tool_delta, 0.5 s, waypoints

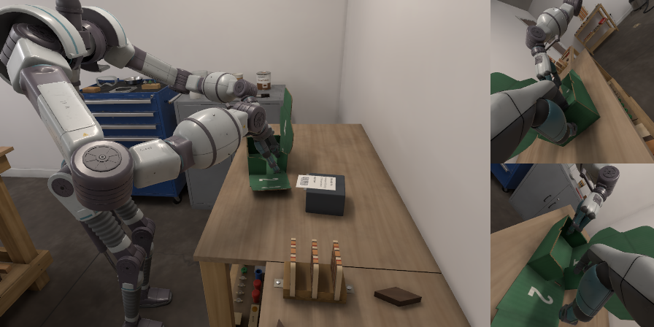R 83 494 989, 42 91 -3, 14 -3 99, 53, tips 22 9 153, 21 111 154, 8 54 93. L 31 511 1199, 29 94 -18, -4 20 98, 0, tips 19 -51 151, 25 -74 154, 9 -56 76. Base. Camera 559, -3 45 89, 100 6 0

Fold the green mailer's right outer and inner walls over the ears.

R492422481491518485482t500514499i501484500m500499496 L506504519498501501500t504488496i503518494m500500502 B500500500
